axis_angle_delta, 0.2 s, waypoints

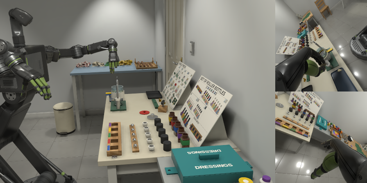R 363 -425 313, -1 0 -100, 100 0 -1, 96, tips 15 -12 123, 21 106 124, 4 106 125, -13 107 122, -28 104 102. L 435 442 237, 0 0 -100, -30 95 0, 6, tips 16 -36 124, 23 -57 125, 6 -58 126, -10 -41 57, -21 -40 52. Base. Camera 965 -1310 597, -18 94 -28, 98 18 -3

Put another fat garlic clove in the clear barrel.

right position: 0.1 -0.1 -0.1; rotation: -0.45 -0.89 0.04 0.4; thumb: 0.0 0.0 0.0
left position: 5.3 -10.5 0.2; rotation: 0.83 0.22 -0.52 1.1; gripper: 0.0; thumb: 0.1 -1.2 -0.4; index: -0.1 0.5 -0.2; middle: -0.1 0.7 -0.3; ring: 0.0 -0.2 -0.1; little: 0.0 -0.1 0.0
base: 0.0 0.0 0.0
